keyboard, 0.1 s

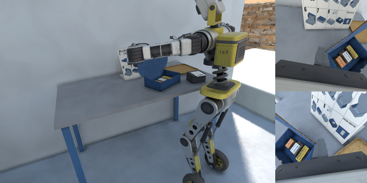R 239 374 1549, -74 67 2, 8 6 99, 0. L -44 374 1284, 3 67 74, 100 -6 2, 0. Base. Camera 575, -3 42 91, 100 8 0

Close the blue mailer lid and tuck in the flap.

R> d3 r1 s8 q4 j1 L> d8 s5 i1 e3
